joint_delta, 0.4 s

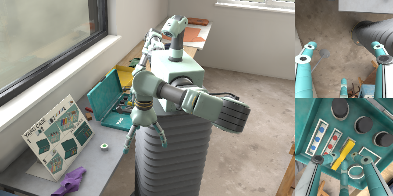R joints 70 106 -139 116 -146 28 -28, 99 -529 39, 11 0 -99, -51 -86 -6, 16, tips 0 -20 147, 10 8 146, -12 9 145. L joints 1 111 23 134 -95 112 -78, 270 362 447, 0 0 -100, 0 -100 0, 142, tips 0 82 147, 71 -41 147, -71 -41 147. Torso joints 493. Base. Camera 470 1083 1079, -24 -82 -52, -97 26 4

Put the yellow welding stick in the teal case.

R402445580456678481395485t500506498i497494498m501497499 L499501501500500499500500 B500500500
